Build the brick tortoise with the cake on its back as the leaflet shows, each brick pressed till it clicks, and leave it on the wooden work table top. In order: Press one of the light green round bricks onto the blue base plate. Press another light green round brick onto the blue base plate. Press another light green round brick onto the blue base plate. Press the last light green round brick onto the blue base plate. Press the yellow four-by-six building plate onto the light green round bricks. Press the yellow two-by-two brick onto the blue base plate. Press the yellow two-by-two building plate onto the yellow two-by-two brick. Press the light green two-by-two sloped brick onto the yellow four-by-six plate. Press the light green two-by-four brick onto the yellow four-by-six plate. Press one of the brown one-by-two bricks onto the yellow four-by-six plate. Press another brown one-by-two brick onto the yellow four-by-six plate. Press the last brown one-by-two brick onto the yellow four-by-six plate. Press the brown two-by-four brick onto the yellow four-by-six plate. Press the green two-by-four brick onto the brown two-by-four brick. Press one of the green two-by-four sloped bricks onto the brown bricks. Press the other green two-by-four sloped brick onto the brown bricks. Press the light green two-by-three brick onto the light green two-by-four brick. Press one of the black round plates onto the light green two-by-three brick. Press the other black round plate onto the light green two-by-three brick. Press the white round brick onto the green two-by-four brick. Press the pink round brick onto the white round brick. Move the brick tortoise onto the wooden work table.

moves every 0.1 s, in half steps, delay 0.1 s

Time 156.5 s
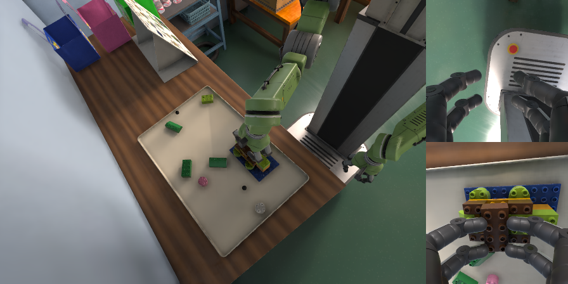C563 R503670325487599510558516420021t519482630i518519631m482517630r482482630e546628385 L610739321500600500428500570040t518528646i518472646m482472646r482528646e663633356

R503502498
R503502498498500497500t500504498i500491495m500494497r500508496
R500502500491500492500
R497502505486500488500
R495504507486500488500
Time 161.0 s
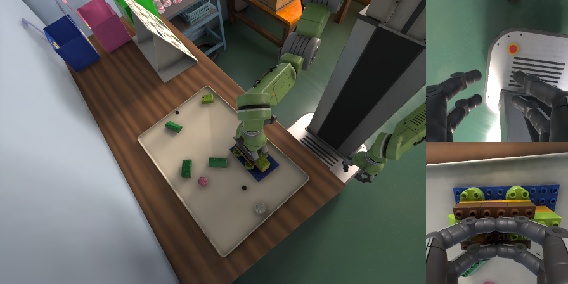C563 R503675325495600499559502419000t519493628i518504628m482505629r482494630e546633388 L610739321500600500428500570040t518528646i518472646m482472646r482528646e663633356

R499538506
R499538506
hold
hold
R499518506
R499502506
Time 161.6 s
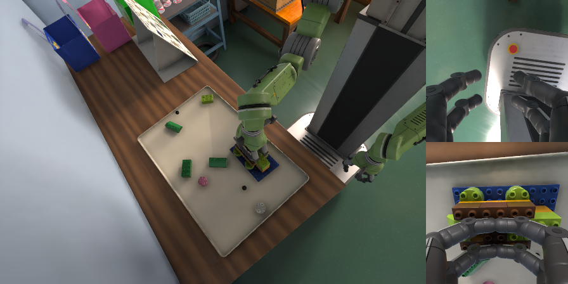C563 R503675325495600499559502419000t519493629i518504628m482505630r482494630e546633388 L610739321500600500428500569040t518528646i518472646m482472646r482528646e663633356

R499494506
R501490504m500489494
R501478502
R497472500500498500500r500511493
R481482492500490500500t500502498i500497497m500495496r500505496
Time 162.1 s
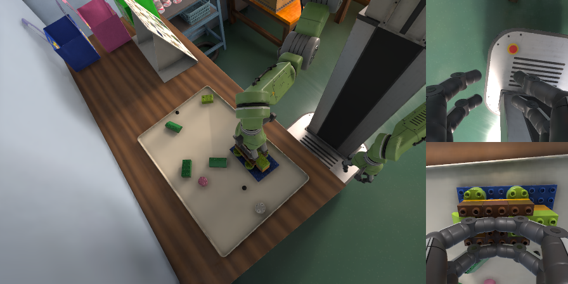C563 R503671325496600500560502420000t519493630i518504630m482505630r482494631e546631387 L610739321500600500428500570040t518528646i518472646m482472646r482528646e663633356

R459498484502480499500t500493501i500508500m500507499r500494499
R428504473502464499500t500487501i500516501m500515500r500487500
R401502466502452499500t500487502m500515501r500486500
R389500466500448497500t500492501i500511501m500511501
R386498473500448497500t500497499
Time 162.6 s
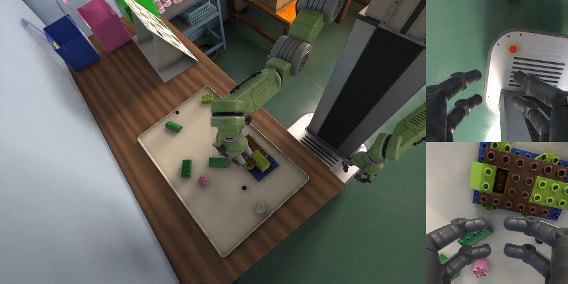C563 R483671318498600501583502444023t519480632i518518631m482519631r482481630e533625375 L610739321500600500428500570040t518528646i518472646m482472646r482528646e663633356

R384498480500448500500t500500499
R385498484498448501500
R386502491497448500500
R388508497497452500500
R409516501498462501500
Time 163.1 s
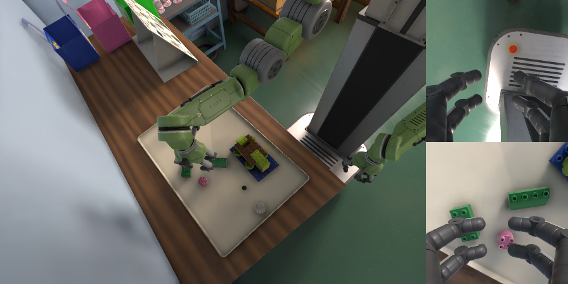C563 R453672314501600501599499487025t519480631i518520631m482520631r482479630e511613364 L610739321500600500428500570040t518528646i518472646m482472646r482528646e663633356

R437520501497472502500
R468512502
R490502500498496504500
hold
hold
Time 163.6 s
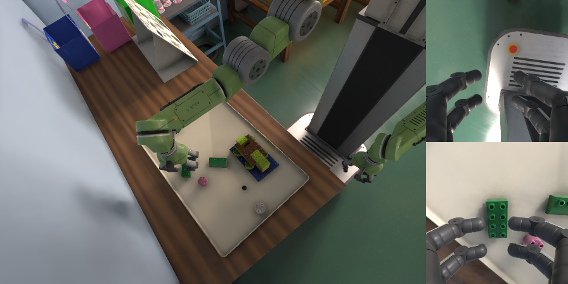C563 R444675314500600500600500499025t519480631i518520631m482520631r482479630e505610362 L610739321500600500428500570040t518528646i518472646m482472646r482528646e663633356

R503518500
R504536502
R502540503500498500500
R501532502
R501520502
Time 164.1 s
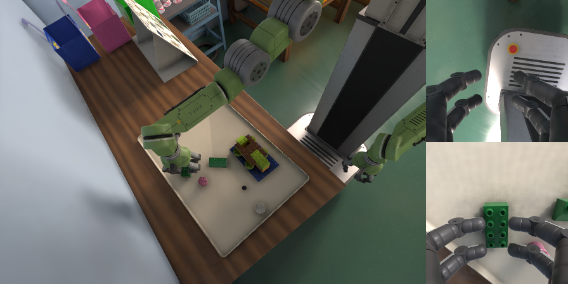C563 R445682314500600500600500500025t519480631i518520631m482520631r482479630e505612362 L609739321500600500428500570040t518528646i518472646m482472646r482528646e663633356

R501512502t500503500i500497500m500497500r500502500
Rt500506500i500495500m500495500r500505500
Ri500499500m500498500
Rt500499500i500499499r500500501
Rt500501498i500494497m500495497r500503498
Rt500503497i500489495m500490495r500507496
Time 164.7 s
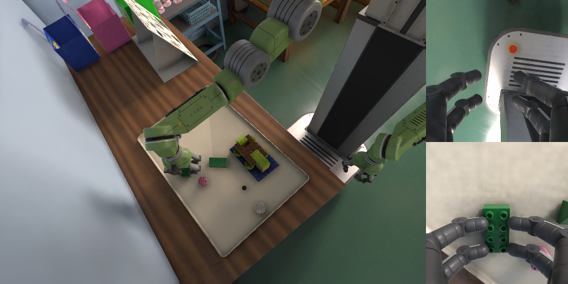C563 R445683314500600500600500500022t519483630i518520631m482520631r482481630e505613362 L610739321500600500428500570040t518528646i518472646m482472646r482528646e663633356

Rt500505497i500487494m500488494r500510495
R501494502i500488494
R501484502
R501468502t500506497e503486500
R506454501500502500500e506484501 Le496496498
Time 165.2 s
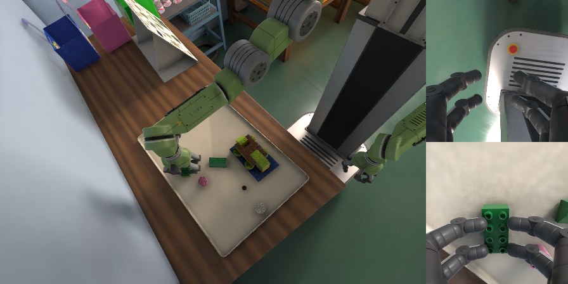C563 R445679314500600500600500500021t519482630i518520631m482519631r482481630e505612363 L609739321500600500428500570040t518528646i518472646m482472646r482528646e663633356

R523440500500508500500e518490506 Le497500500
R547438501500518500500e534504511 Le500506500
R578446502500532500500
R605464503502542499500
R617482509502548499500
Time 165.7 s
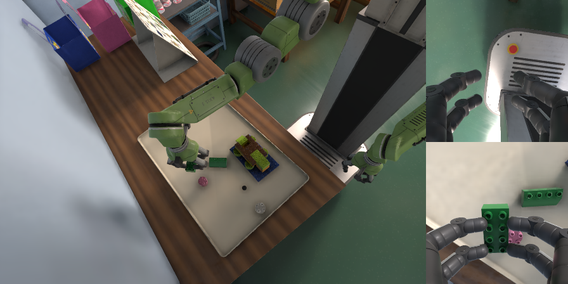C563 R460667315499600499598501479021t519482630i518519631m482519631r482481630e517615367 L610739321500600500428500569040t518528646i518472646m482472646r482528646e663633356

R616494515500550497500
R616500520502550496500
R615500526502550496500
R613502533502552496500t500504500i500495499m500495499r500505499
R605502536502550496500t500495503i500505505m500505505r500495505
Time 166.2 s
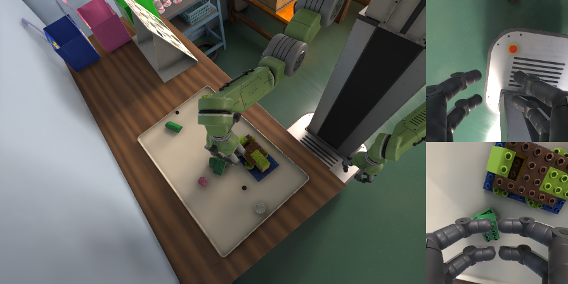C563 R489666321499600499579500438004t519488627i518508625m482508626r482491626e536624379 L610739321500600500428500570040t518528646i518472646m482472646r482528646e663633356

R566502525500530497500t500500503i500502505m500502505r500499505
R523502510502510499500t500498502i500503503m500503503r500497503
Rt500504499i500496499m500496499r500504499
R499502498t500503501i500499501m500499501r500501501
Rt500503499i500498499m500497499r500503499
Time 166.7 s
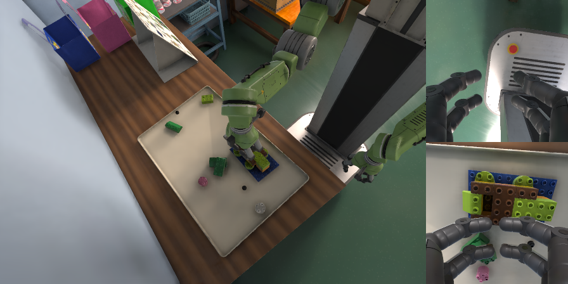C563 R497667323500600500570500428004t519489630i518509630m482509630r482490630e541626383 L610739321500600500428500570040t518528646i518472646m482472646r482528646e663633356

Rt500500501i500501501m500501501r500499501
Rt500498501i500503501m500502501r500498501
R501498502t500493501i500508501m500509501r500492501
R500496500t500487502i500513501m500514501r500487501
R500494500t500485500i500516500m500517500r500484500
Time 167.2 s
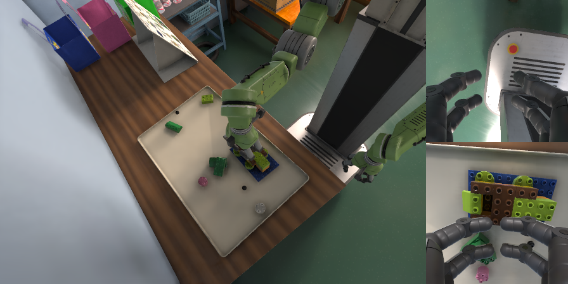C563 R498666324500600500570500428016t519483631i518515630m482516631r482485631e541626383 L610739321500600500428500570040t518528646i518472646m482472646r482528646e663633356

R500490500
R501490502t500494499
R501492502
hold
R500496500r500499500e502488503 Le500500500
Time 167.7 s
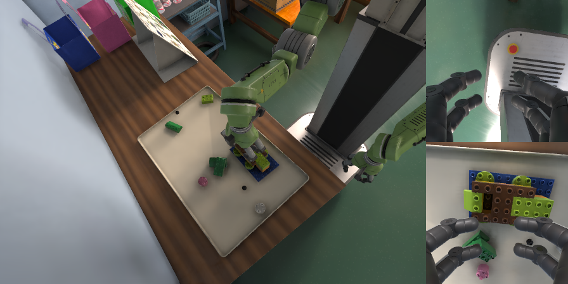C563 R498664323500600500570500428040t519472631i518528630m482528631r482473631e541625383 L610739321500600500428500570040t518528646i518472646m482472646r482528646e663633356

hold
R501498502
hold
hold
R480510485510486497500t500502500i500499500m500499500r500501500
R458522470521472494500t500505500i500495500m500495500r500505500
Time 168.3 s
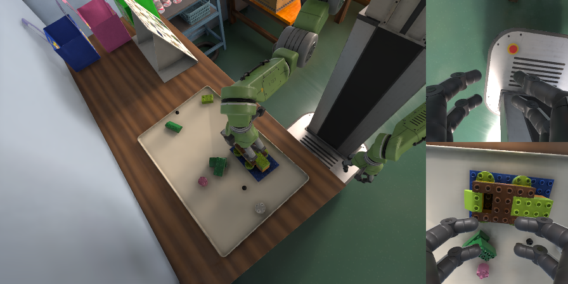C563 R497664323500600501570501429040t519472631i518528630m482528631r482472631e540622381 L610739321500600500428500570040t518528646i518472646m482472646r482528646e663633356

R442522459525464490500t500505500
R438518457527460489500t500504500i500495500m500495500r500505500
R435516457528458488500i500496500m500495500r500504500
R440516460526460487500
R447516465523466487500t500502500m500498500
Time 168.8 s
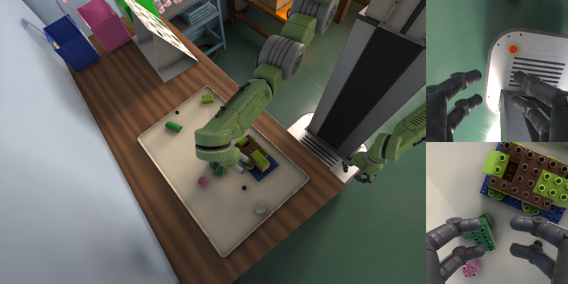C563 R481671312507595530592506461027t519478631i518521630m482521631r482478631e522608356 L610739321500600500428500570040t518528646i518472646m482472646r482528646e663633356

R457516475517474489500t500500499i500497499m500497499r500503499
R474508487508484494500t500501500i500500501m500499500r500501500
Rt500501499i500497499m500497499r500503499
Rt500501500i500501500m500501500r500499500
Rt500501500i500501500
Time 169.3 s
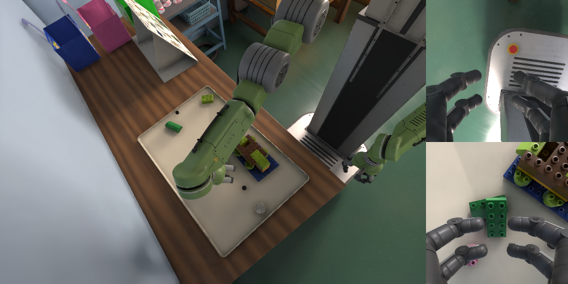C563 R475673309508592539596503473024t519479630i518519630m482519630r482481630e515602347 L610739321500600500428500570040t518528646i518472646m482472646r482528646e663633356

hold
hold
R502512506
R504526515498502501500
R505534519
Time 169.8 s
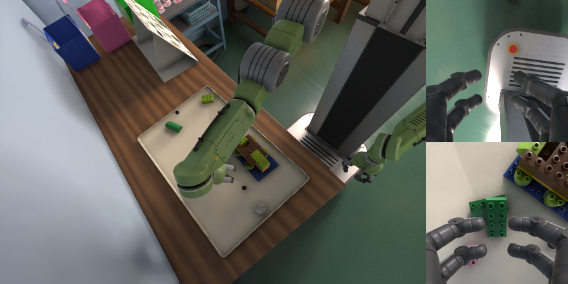C563 R475675310508592538596503473025t519480630i518520630m482520630r482479630e516604348 L610739321500600500428500569040t518528646i518472646m482472646r482528646e663633356

R502530516
R502524512
R502514509t500501500i500499500m500499500r500501500
R502506506t500505500i500495500m500495500r500504500
hold
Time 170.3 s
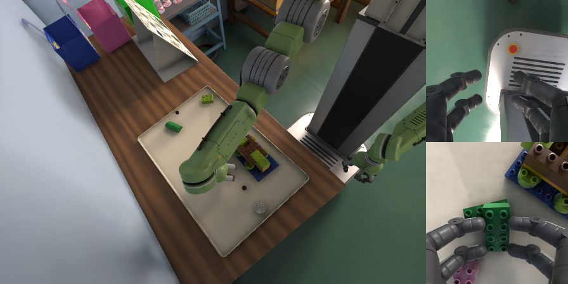C563 R476681313508592537596503472024t519480630i518520630m482520630r482480630e516608350 L610739321500600500428500570040t518528646i518472646m482472646r482528646e663633356

R501500502i500498500m500501500r500504500
Rt500500499i500497498m500498499r500502499
Rt500503498i500492496m500495497r500505497
Rt500505496i500488493m500490495r500509495
R502494499i500488494m500491496
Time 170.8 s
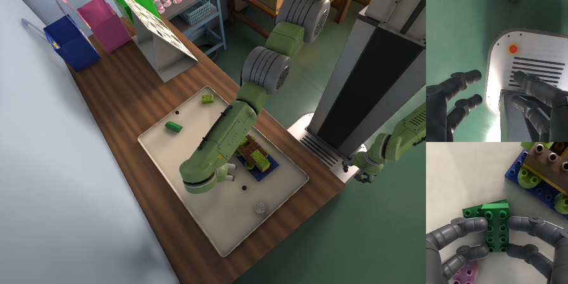C563 R476681313507592537596503472021t519482630i518519631m482517630r482482630e516608350 L610739321500600500428500570040t518528646i518472646m482472646r482528646e663633356

R501482494
R498466494t500504498i500491496m500494498r500507497
R500454500i500492496m500495498r500506497
R513444507497506502500
R531438514491516507500i500491496r500507497
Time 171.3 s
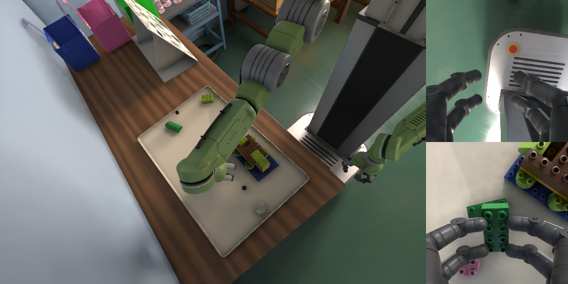C563 R476674312507593537596504472021t519482630i518519631m482517630r482482630e517605351 L610739321500600500428500570040t518528646i518472646m482472646r482528646e663633356

R553454525484528512500i500490495m500493497r500508496
R567478533480538516500t500505497i500489494m500492496r500509495
R576496541474546516500
R583500547470552514500
R583502549470552511500
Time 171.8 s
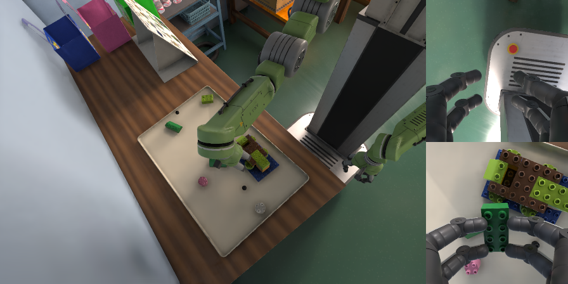C563 R493666320502599513579506439021t519482630i518519631m482517630r482482630e535617374 L610739321500600500428500569040t518528646i518472646m482472646r482528646e663633356

R566508542477542506500
R544514529484530502500e542534559
R521512514493516501500
Rt500504498i500491496m500495498r500507497
Ri500492496m500496498r500506497
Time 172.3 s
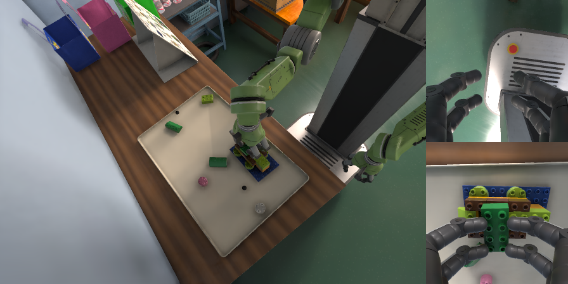C563 R503668326499600499563500422021t519482630i518519631m482517630r482482630e545626387 L610739321500600500428500569040t518528646i518472646m482472646r482528646e663633356

hold
R501500502500502500500
R501502502499506506500
R503506500499510508500
R502508499
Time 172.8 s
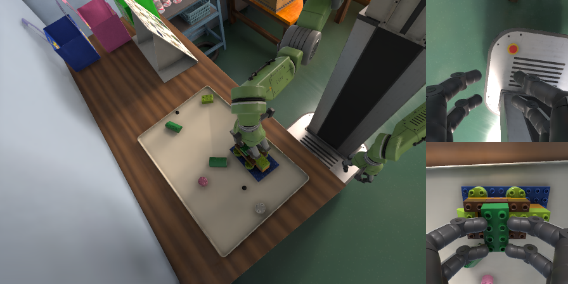C563 R503668326497600499559502420021t519482630i518519631m482517630r482482630e546627388 L610739321500600500428500570040t518528646i518472646m482472646r482528646e663633356

R500508500
R500504500
R501504502
hold
R500502503
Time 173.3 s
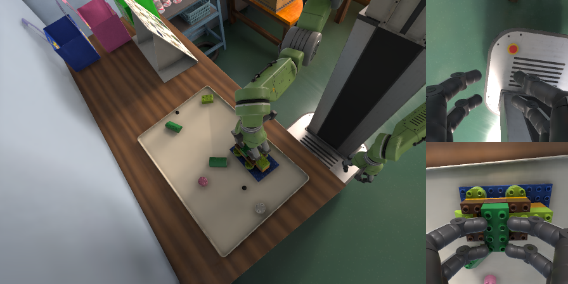C563 R503670326496600499559502419021t519482630i518519631m482517630r482481630e546628388 L610739321500600500428500570040t518528646i518472646m482472646r482528646e663633356

R498502501
R499504498
R500510500i500490495m500495498r500508497
R501516502t500505497i500489494m500493497r500509496
R501522504i500488494
R502528506
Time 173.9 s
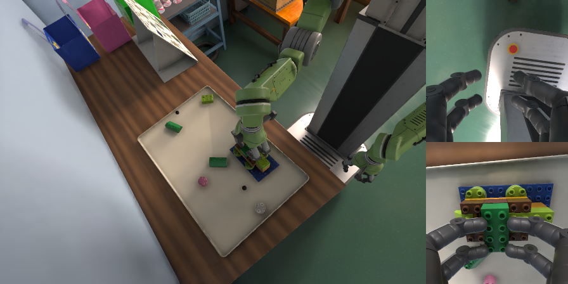C563 R503670325495600499559502419022t519482629i518519630m482517629r482481629e546628388 L610739321500600500428500570040t518528646i518472646m482472646r482528646e663633356

R502536506i500489496m500492497r500510496
R505538506
hold
hold
R501516504t500505500i500490497r500509498
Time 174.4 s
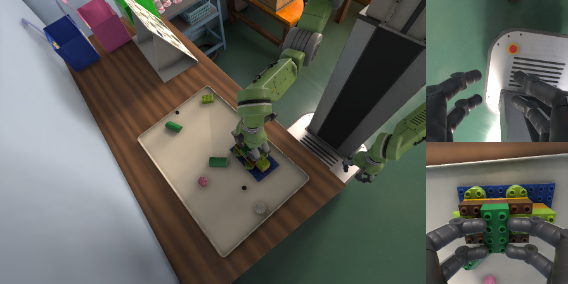C563 R503671325495600498559502419022t519481627i518520629m482517628r482481628e546629388 L610739321500600500428500570040t518528646i518472646m482472646r482528646e663633356

R500500503t500502500i500495499m500496499r500504499
R501494502502500499500t500500499i500499500m500499500r500501500
R501488502t500500499i500500499
R500476500
R496468501r500500499
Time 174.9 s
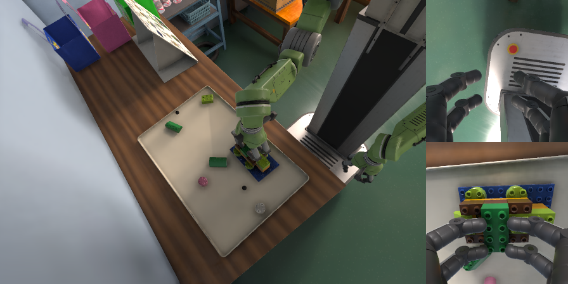C563 R503670326496600499559502419022t519482628i518519630m482517629r482481629e546628388 L610739321500600500428500569040t518528646i518472646m482472646r482528646e663633356

R478474502500496500500t500494502i500506501m500507501r500494501
R454482500500492500500t500488502i500512501m500514501r500487501
R422490501497488500500t500484507i500515506m500518507r500484507
R395496507496484501500
R383498516497482502500
